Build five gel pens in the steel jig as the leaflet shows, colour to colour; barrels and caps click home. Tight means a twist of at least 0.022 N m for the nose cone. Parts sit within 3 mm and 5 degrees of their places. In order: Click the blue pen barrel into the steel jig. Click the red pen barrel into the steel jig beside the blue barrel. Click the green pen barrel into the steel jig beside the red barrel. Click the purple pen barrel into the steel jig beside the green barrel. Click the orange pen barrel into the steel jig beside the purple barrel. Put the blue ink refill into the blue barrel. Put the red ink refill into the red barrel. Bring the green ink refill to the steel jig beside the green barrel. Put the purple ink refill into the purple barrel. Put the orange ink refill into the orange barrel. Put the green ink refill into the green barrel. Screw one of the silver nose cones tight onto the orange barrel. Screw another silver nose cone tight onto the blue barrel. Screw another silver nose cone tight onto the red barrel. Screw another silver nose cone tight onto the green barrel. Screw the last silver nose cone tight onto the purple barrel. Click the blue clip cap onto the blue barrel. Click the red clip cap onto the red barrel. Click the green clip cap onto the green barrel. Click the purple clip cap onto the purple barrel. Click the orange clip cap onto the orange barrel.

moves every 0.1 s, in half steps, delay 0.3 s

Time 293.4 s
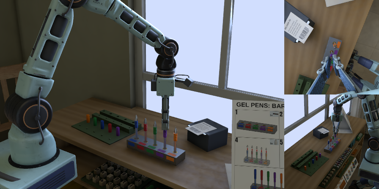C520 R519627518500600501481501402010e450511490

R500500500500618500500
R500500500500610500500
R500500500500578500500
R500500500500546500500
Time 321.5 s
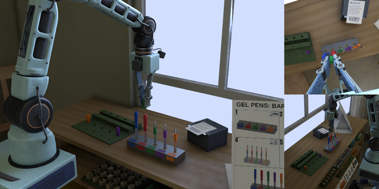C520 R503611532500600500580500440013e436506485

R508526494
R501514499
R500504500
R499500501
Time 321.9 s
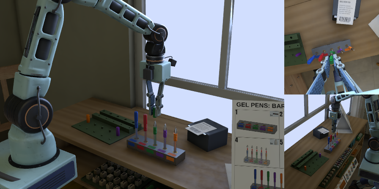C520 R510617525500600500580500441013e441507487

hold
hold
hold
R500506500
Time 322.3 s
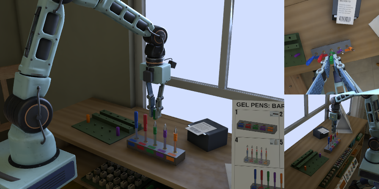C520 R510618525500600500580500441013e442507487

R500512500
R500518500
R500520500
R500524500
R500526500
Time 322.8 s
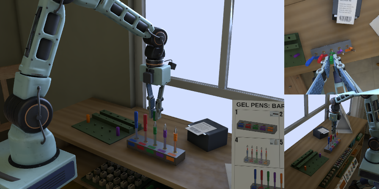C520 R510620525500600500580500441013e442508488

R500526500
R500524500
R499522499
R497526497
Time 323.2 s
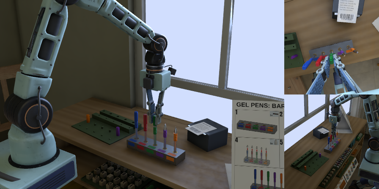C520 R510625525500600500580500441013e444509489

hold
hold
R499512499
R500500500
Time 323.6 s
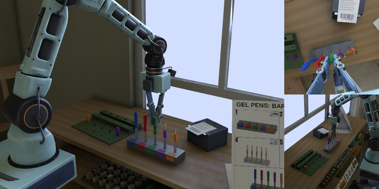C520 R510626525501600501580500441013e445509490

R500496500
R500496500500500500510
hold
hold
hold
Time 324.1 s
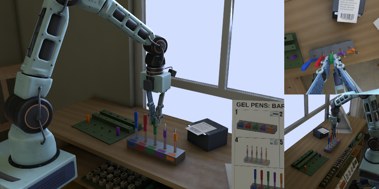C520 R510626525500600500580500441013e445509490

R500498500
R500488500
R500474500
R497456503
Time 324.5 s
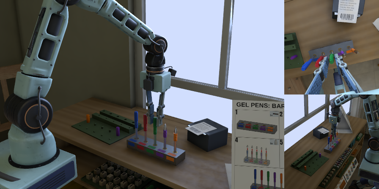C520 R510626525500600500580500441023e445509489

R492444506
R474448522
R456462541500502500500
R438478560500504500500
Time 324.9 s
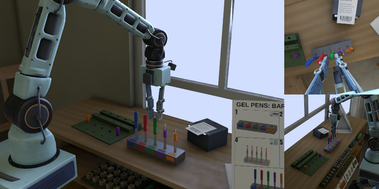C520 R510619525500600500580500440023e443508488

R425492570
R421506571500504500500
R423520570500506500500
R431542564500506503500
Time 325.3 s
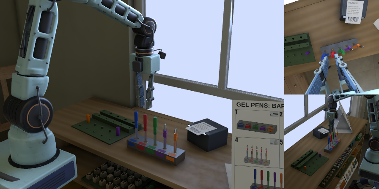C520 R499611535501600500579500439023e436506485

R441562557500506503500
R449580548501506501500
R453586541
R463584534503504500500
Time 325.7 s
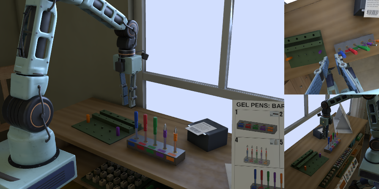C520 R484618549500600499577499436023e433506489

R471576528
R482556516
R490534507500500500500
R497514503
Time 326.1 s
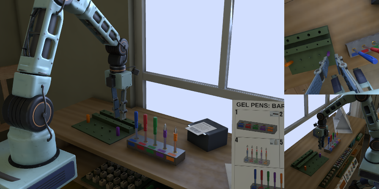C520 R474636558500600500574500433023e436510500

hold
hold
R500500500
R500502500
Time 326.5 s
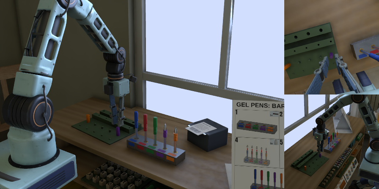C520 R472642560500600500574500433023e437513505

R500510500
R499522501
R499538501
R500548500
R500540500
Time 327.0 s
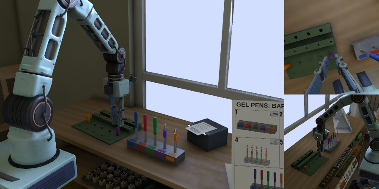C520 R472643560500600500574500433023e438513505

R500524500
R499510499
R499504499
hold
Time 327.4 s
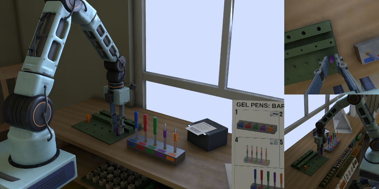C520 R472652560500600500574500433023e440516510

R500500500500500500476
hold
hold
hold
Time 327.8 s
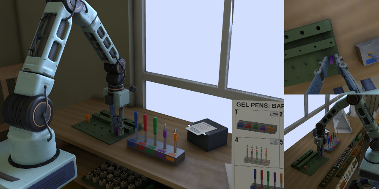C520 R472653560500600500574500433023e441517511

hold
hold
hold
hold
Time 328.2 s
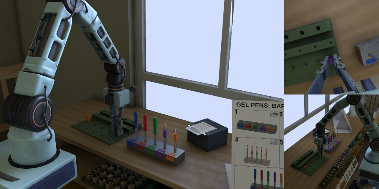C520 R472653560500600500574500433014e441517511

R500490500
R500478500
R504456496
R512438490
R524418481
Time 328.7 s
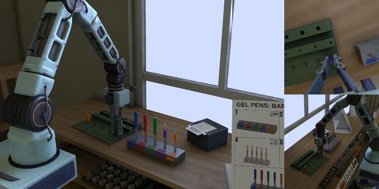C520 R472653560500600500574500433013e440517511

R532406472
R537400466
R540402464499496501500
R546410458499494501500
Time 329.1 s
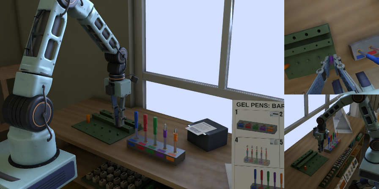C520 R475640558500600500574500433013e437512503

R554422452500494500500
R566446442499494499500
R577472433497494500500
R584490428497494500500
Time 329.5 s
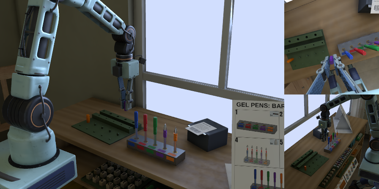C520 R483619550500600501576501435013e434506490

R584498426500494500500
R583502424500494500500
R579506429499496499500
R566518442
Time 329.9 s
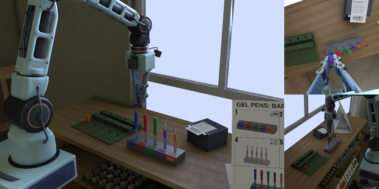C520 R499611536500600500579500438013e436506486

R548528458
R526534478
R510530493
R500518500
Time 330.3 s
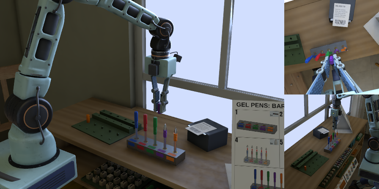C520 R516612521499600500581501441013e444508486

hold
R500500500
hold
R500500500
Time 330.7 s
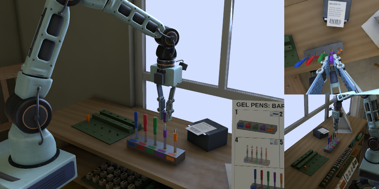C520 R519618518500600500581500441013e447509487

R500506500
R500512500
R500516500
R499520501500502500500
R499524501
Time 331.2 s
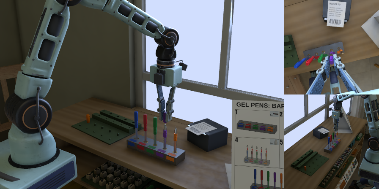C520 R519619518500600500581500441013e447509487

R500526500
R499526499
R499524499
R499522499
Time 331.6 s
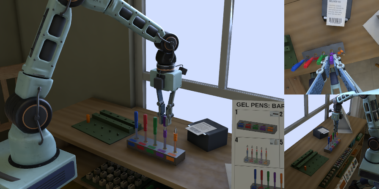C520 R519623518500600500580500440013e449510488

R499526499
R496526499
hold
hold
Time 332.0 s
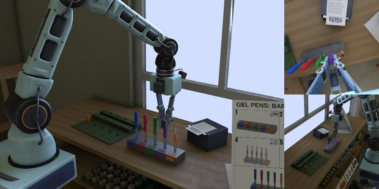C520 R519626518501600500580500440013e450511489

R497510500
R500500500
R500498500
R500498500500500500510
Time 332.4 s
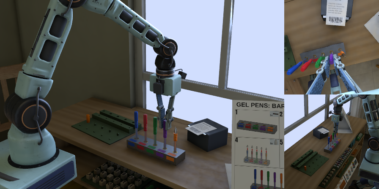C520 R519627518501600501580499440013e450511489

hold
hold
R500498500
R500496500
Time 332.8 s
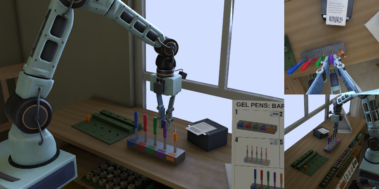C520 R519627518500600500580500440014e450511489

R500486500
R500472500
R496452502
R490438507
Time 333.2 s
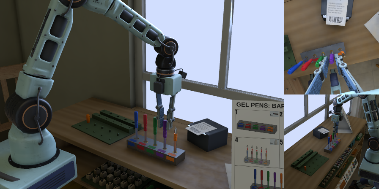C520 R519626518500600500580500440023e449511489

R472444523
R453464544
R434482561500502500500
R421494571
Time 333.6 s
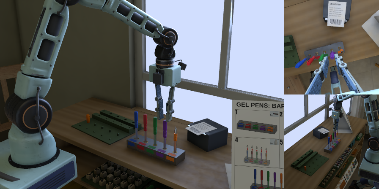C520 R518616519500600500580500440023e445508486

R416498574499502501500
R416502574500502503500
R419506574501504501500
R417512576
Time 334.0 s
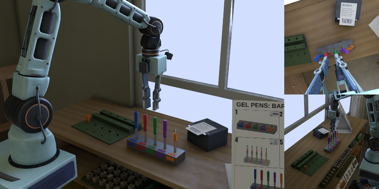C520 R505611531501600500579499439023e438506485

R420522573500502500500
R420530570501502501500
R420536570501502501500
R423540570501504501500
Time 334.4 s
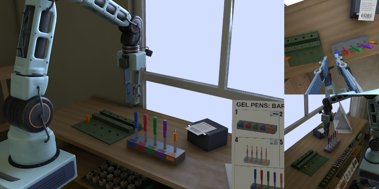C520 R487612547501600500578499438023e433505487

R424542571
R424542569501502501500e487518551
R423542570501502501500
R423542570500502500500
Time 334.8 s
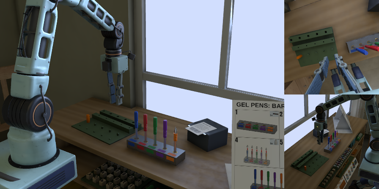C520 R469620562500600500577500436023e432507495

R425540567501504499500
R424542569503502500500
R430544563
R441544554
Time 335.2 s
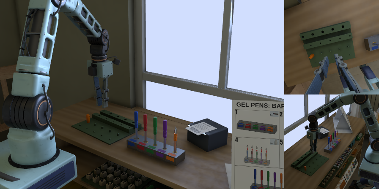C520 R453629577500600499576499434023e429512507

R460536536
R479528519
R494516506
hold
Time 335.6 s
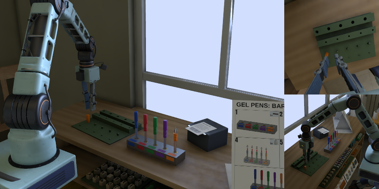C520 R438639591500600499575499434023e425519519

R499500499
hold
R500502500
R501510501
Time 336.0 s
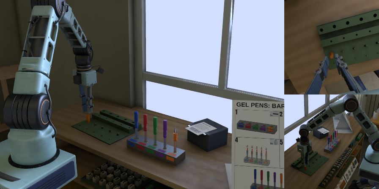C520 R435643593500600500575500434023e424521522

R501522501
R501538501
R500546500
R501540499
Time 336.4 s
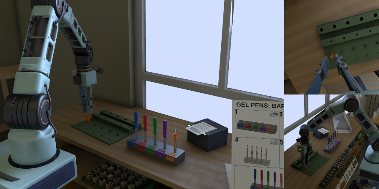C520 R435643593500600500575500434023e425522523

R500526500
R500512500
hold
hold
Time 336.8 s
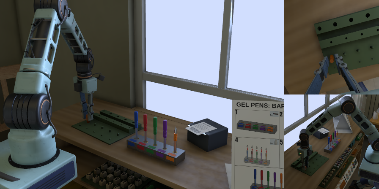C520 R435652593500600500575500434023e425525526

R500498500500502500476
hold
R500500500500500500500
hold
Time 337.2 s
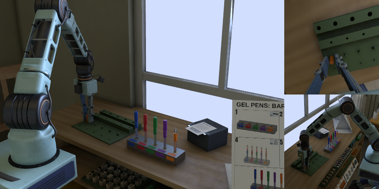C520 R435653593500600500575500434023e425526527

hold
hold
hold
hold
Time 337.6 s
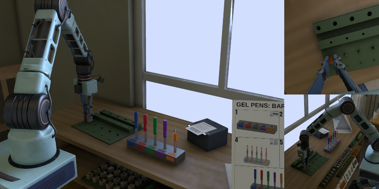C520 R435653593500600500575500433013e425526527

R500490500
R501478499
R512462490
R528450477
R548444458
R564444442
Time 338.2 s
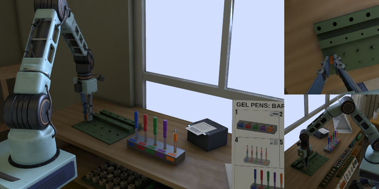C520 R435651593500600500575500433013e425525526

R572444436
R573446434
R573450434
R576450434497498500500
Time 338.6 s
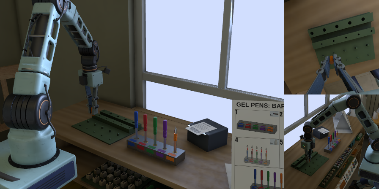C520 R444640585500600501575500433013e428517516

R575450433
R573450434499496499500
R575450433
R575452436500496500500
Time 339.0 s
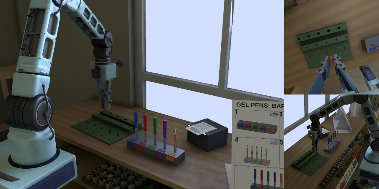C520 R461628571500600501575501434013e431510502

R576456434499496501500
R579460431499496499500
R580474430499496499500
R580486427499496499500
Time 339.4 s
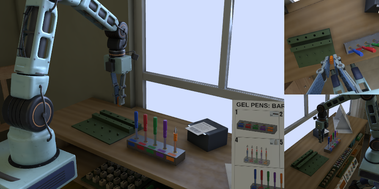C520 R477617556500600501577501436013e432506492

R584496426499496499500
R584498426499496499500
R584500426
R583502427499498499500
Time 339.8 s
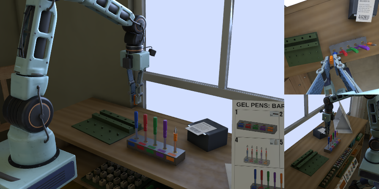C520 R494611541500600501579501438013e435505486

R583502427499496499500
R579504431
R566516442
R548530458
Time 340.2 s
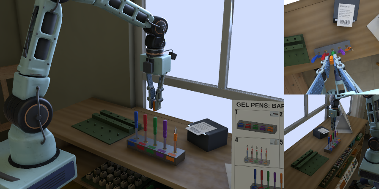C520 R513611525500600500580500440013e441507486

R526534478
R508530491
R499518499
hold
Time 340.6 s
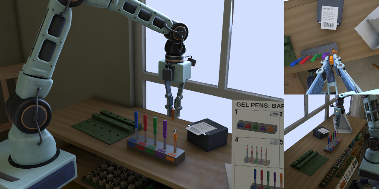C520 R527614512499600500581501441013e450510486

hold
hold
R501506501
R501512501500502500500
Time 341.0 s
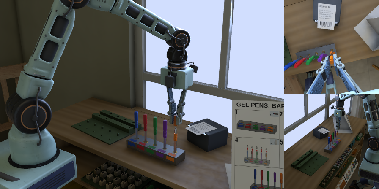C520 R528618511500600500581500441013e452511487

R500518500
R500520500500502500500
R500522500500502500500
R500526500
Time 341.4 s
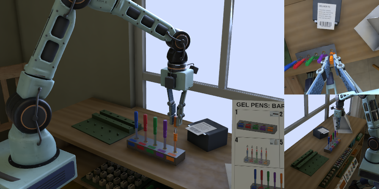C520 R528620511500600500581500441013e452511487

R497526500
R497526500
R499522499
R499524499
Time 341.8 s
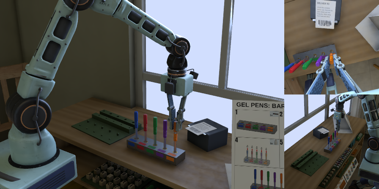C520 R528625511500600500580500440013e454512489

R499526499
hold
hold
R499512499
